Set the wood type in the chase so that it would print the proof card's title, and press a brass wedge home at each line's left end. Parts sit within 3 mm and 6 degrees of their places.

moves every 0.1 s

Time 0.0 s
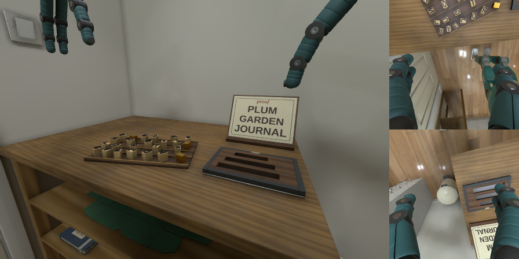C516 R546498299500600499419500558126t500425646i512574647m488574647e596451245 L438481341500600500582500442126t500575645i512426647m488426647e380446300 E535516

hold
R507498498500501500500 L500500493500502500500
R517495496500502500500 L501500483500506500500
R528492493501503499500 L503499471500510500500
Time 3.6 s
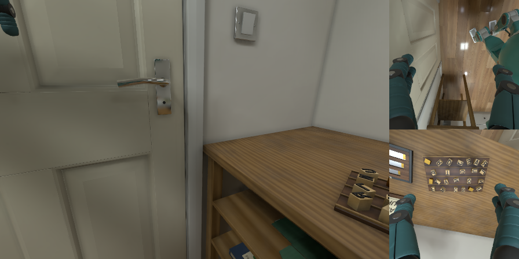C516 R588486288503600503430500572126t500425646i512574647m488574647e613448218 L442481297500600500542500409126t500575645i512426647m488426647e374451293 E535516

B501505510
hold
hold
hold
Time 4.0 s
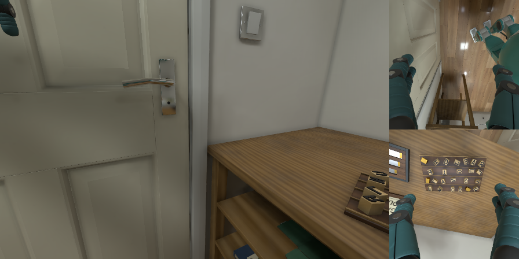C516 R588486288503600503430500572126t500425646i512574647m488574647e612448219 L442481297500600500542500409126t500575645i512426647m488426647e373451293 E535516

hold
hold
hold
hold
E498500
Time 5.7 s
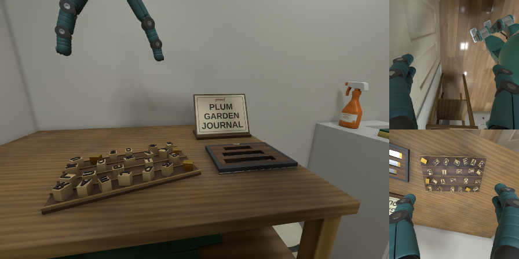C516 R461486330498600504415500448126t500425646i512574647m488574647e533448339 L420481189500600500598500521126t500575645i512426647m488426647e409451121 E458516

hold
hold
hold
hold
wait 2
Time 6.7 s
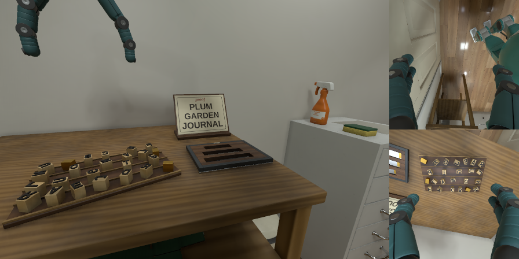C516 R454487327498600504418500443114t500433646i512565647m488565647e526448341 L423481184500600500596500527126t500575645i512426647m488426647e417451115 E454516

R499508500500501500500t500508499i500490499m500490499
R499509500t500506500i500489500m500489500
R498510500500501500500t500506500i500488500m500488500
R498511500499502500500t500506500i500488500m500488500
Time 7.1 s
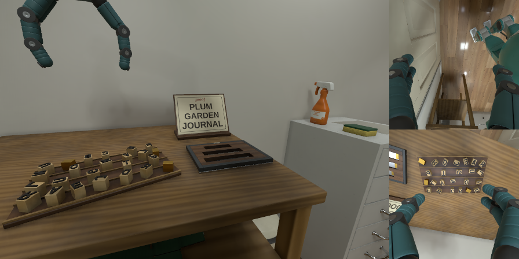C516 R454491327498600504417500444093t500442646i512552647m488552647e526450341 L423481184500600500596500527126t500575645i512426647m488426647e417451115 E454516

R498513500499503500500t500507500i500488500m500488500
R498514500500503500500t500508500i500488500m500488500
R497515500500503500500t500509500i500488500m500488500
R497516500499504500500t500509500i500488500m500488500
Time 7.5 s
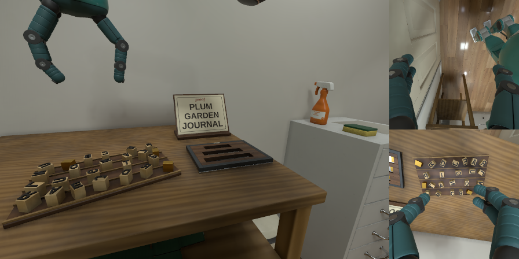C516 R453497327498600503415500447069t500451646i512538647m488538647e525453342 L423481184500600500596500527126t500575645i512426647m488426647e417451115 E454516

R498517500499505500500t500509500i500488500m500488500
R498517500500505500500t500509500i500488500m500488500
R497517500500505500500t500511500i500490500m500490500
R497517499499506500500t500512500i500495500m500495500
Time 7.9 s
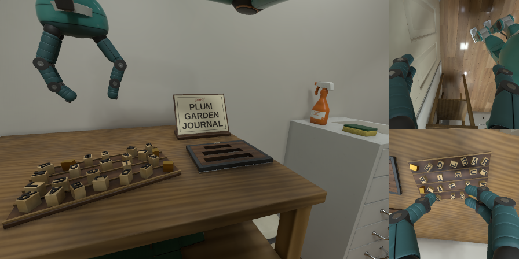C516 R452505327498600502411500454045t500463646i512524647m488524647e524457342 L423481184500600500596500527126t500575645i512426647m488426647e417451115 E454516

R497516500499506500500t500512500i500497500m500497500
R498516500499506499500t500509500i500499500m500499500
R498517500499506499500t500507498i500492498m500492498
R497517500500505500500t500503500i500499500m500499500e498505500
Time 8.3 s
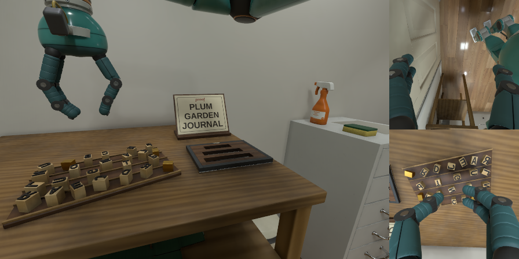C516 R451512327500600501407500462029t500475645i512521646m488521646e523461342 L423481184500600500596500527126t500575645i512426647m488426647e417451115 E454516

R497517500500505500500t500508498i500494499m500494499e499504500
R497516500499505500500t500518494i500489496m500489496
R498517500499504500500t500501501i500502501m500502501
R498516500500503500500t500495502
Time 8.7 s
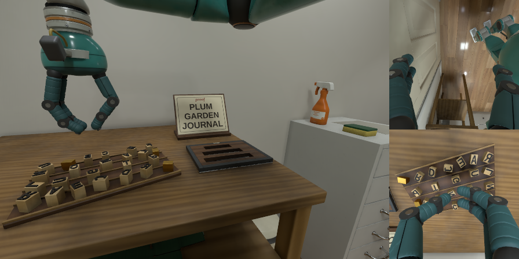C516 R449520327500600500405500469009t500487642i512513644m488513644e522463342 L423481184500600500596500527126t500575645i512426647m488426647e417451115 E454516

R498515500500503500500
R499514500i500504501m500504501
R499512500500501500500i500502500m500502500
R499511500500502500500
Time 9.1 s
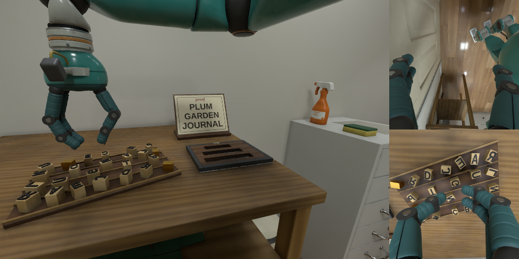C516 R449526327500600500404500472025t500478645i512520647m488520647e522466342 L423481184500600500596500527126t500575645i512426647m488426647e417451115 E454516

R499510500
R499508500
R500506500
R500506500
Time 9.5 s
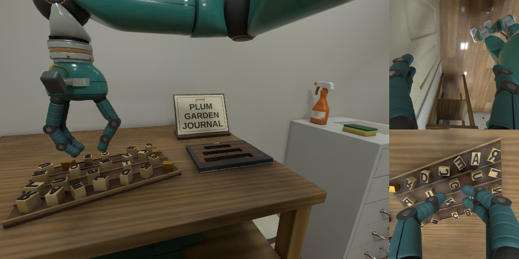C516 R449529327500600500404500473026t500478645i512521647m488521647e521468342 L423481184500600500596500527126t500575645i512426647m488426647e417451115 E454516

R500505500
R500503500
hold
hold
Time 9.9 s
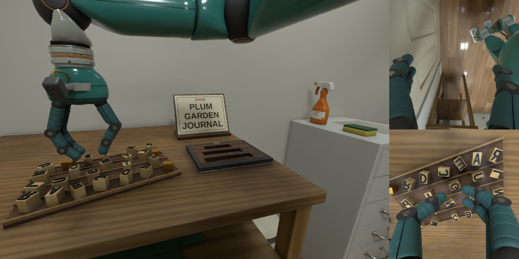C516 R449531327500600500404500473026t500478645i512521647m488521647e521469342 L423481184500600500596500527126t500575645i512426647m488426647e417451115 E454516

R499509501
R498517502
R498520502
R499518501500501500500
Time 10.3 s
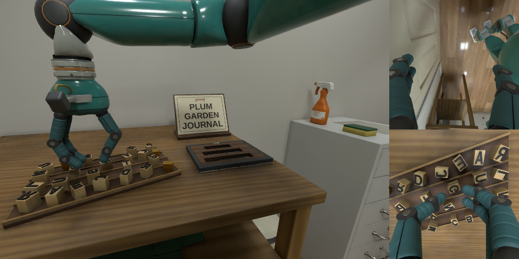C516 R448536327500600500404500473026t500478645i512521647m488521647e521472342 L423481184500600500596500527126t500575645i512426647m488426647e417451115 E454516

R500516501
R500512501500500500500
R500507500
hold
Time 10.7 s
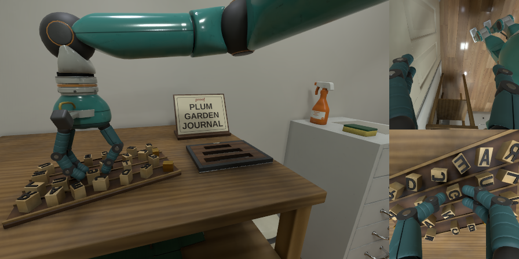C516 R448542328500600500403500474026t500478645i512521647m488521647e521475342 L423481184500600500596500527126t500575645i512426647m488426647e417451115 E454516

hold
Rt500504500i500496500m500496500
R500500500i500495500m500495500
Rt500504500i500495500m500495500
Rt500501500i500499500m500499500
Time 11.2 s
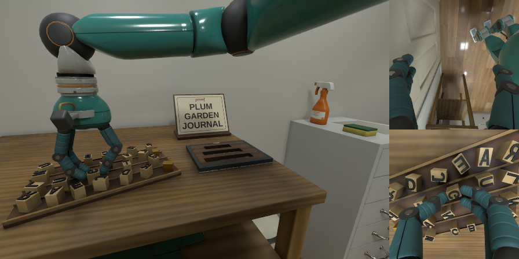C516 R448542328500600500403500474019t500481645i512517647m488517647e521475342 L423481184500600500596500527126t500575645i512426647m488426647e417451115 E454516

Rt500504499i500497499m500497499
hold
Rt500504499i500496499m500497499
hold
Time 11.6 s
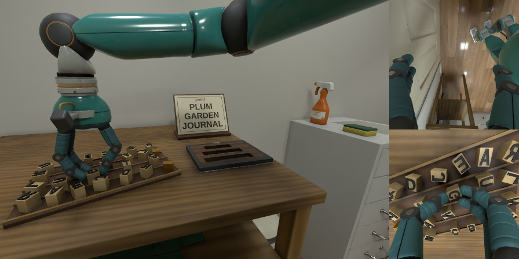C516 R448542328500600500403500474016t500483645i512517647m488514646e521475342 L423481184500600500596500527126t500575645i512426647m488426647e417451115 E454516

R500499500i500495499
R501492500t500503499m500499500
R502483501e501488501
R506478503499498500500m500499500
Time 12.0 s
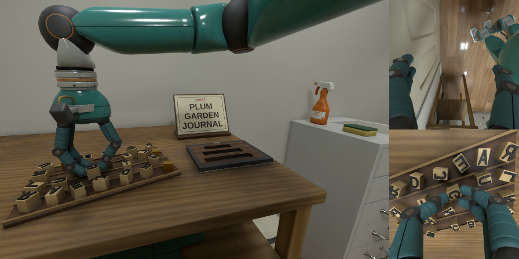C516 R448538328500600500403500474015t500483645i512517647m488513646e521473342 L423481184500600500596500527126t500575645i512426647m488426647e417451115 E454516

R514478506499494500500
R526484511499491500500
R536491516498489499500
R545496520497484499500
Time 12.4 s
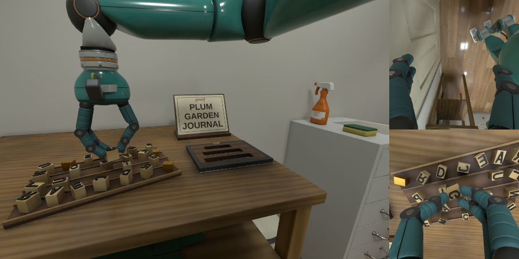C516 R459531332500600498407500462015t500483645i512517647m488513646e532469345 L423481184500600500596500527126t500575645i512426647m488426647e417451115 E454516

R550497523497478500500
R553498524496473500500
R553498524495470500500e550489498
R553499524494467500500e548486494
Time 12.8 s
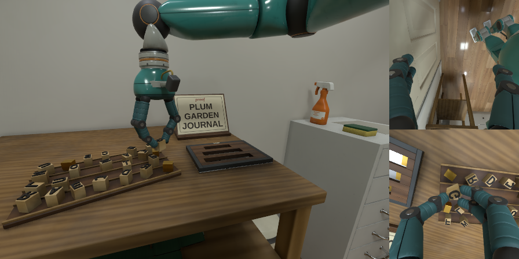C516 R481530342501600492428496431015t500483645i512517647m488513646e555465346 L423481184500600500596500527126t500575645i512426647m488426647e416451115 E454516

R553499523494466501500
R552498524495468502500
R553501524495471502500
R552501524496476502500
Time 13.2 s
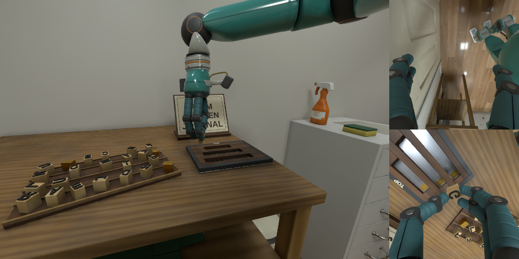C516 R505530353504599485468487406015t500483645i512517647m488513646e573460341 L423481184500600500596500527126t500575645i512426647m488426647e417451115 E454516

R551502523497481502500
R543505519497486501500
R533508514498490501500
R519512509499494500500
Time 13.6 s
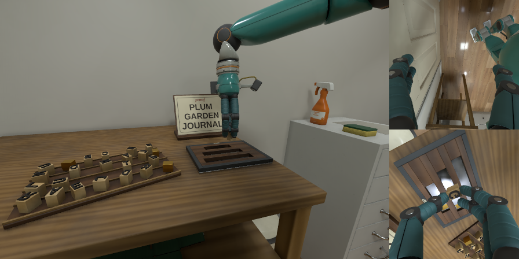C516 R523532361505598482490482402015t500483645i512517647m488513646e584456336 L423481184500600500596500527126t500575645i512426647m488426647e417451115 E454516

R508513504500497500500
R502509501
R501503500
hold
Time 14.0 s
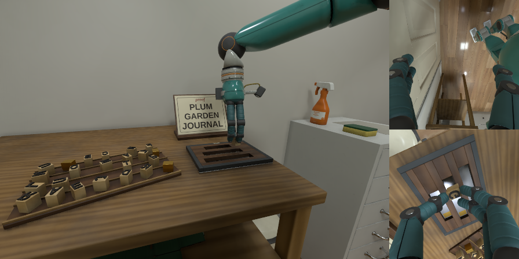C516 R526536362505598482492482402015t500483645i512517647m488513646e584457336 L423481184500600500596500527126t500575645i512426647m488426647e417451115 E454516

hold
R502507502498502498500
R504514503497504497500
R503513503
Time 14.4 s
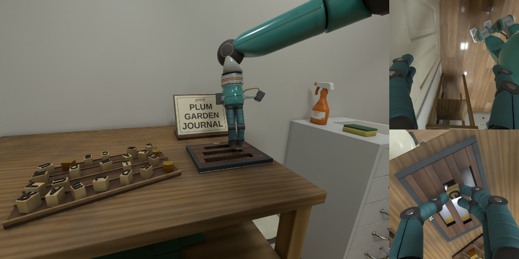C516 R527539362507597479488479403015t500483645i512517647m488513646e583459337 L423481184500600500596500527126t500575645i512426647m488426647e417451115 E454516

R501507502
R500503501
R500501502
R500501501504500501500
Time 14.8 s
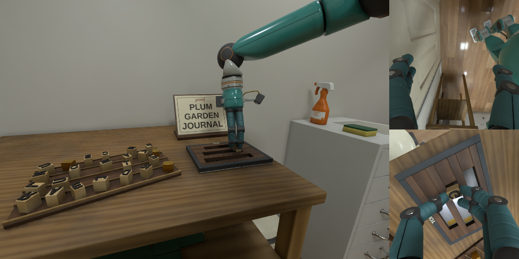C516 R527541363507598479488480403015t500483645i512517647m488513646e582460337 L423481184500600500596500527126t500575645i512426647m488426647e417451115 E454516

R501501499508500502500
R503501498509500503500
R504501498509500503500i500494498
R504502498508501502500
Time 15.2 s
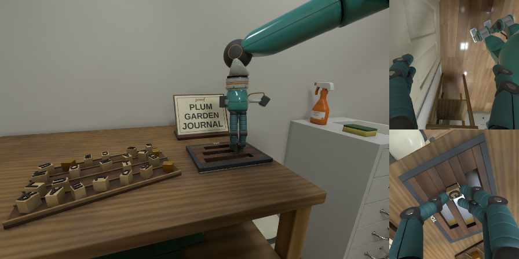C516 R528541363503600493489493401014t500483645i512517647m488513646e587456334 L423481184500600500596500527126t500575645i512426647m488426647e417451115 E454516

R503503498506500502500
R502502499503500501500
hold
hold
